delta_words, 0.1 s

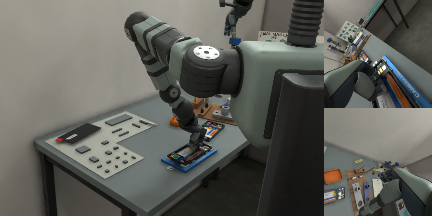R 266 216 1263, 0 100 0, -9 0 100, 81, tips 13 -10 103, 18 89 104, 3 90 105, -11 90 102. L 156 596 1072, -1 100 -3, -60 -3 -80, 0, tips 15 -31 90, 16 -46 91, 6 -36 62, -8 -33 55. Base. Camera 618, 2 38 92, 100 -5 0

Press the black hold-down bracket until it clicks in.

R right 0 L down 9 near 1 tipaway 0t501495497i501506497m500500497r500500497 B500500500
